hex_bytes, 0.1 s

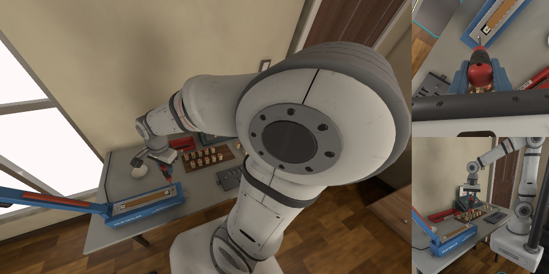R -160 468 320, -1 100 0, -91 -1 42, 31. Base. Camera 724, 0 67 74, 100 0 0

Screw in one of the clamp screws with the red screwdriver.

8008008007FE7FDAE3FF8800800800
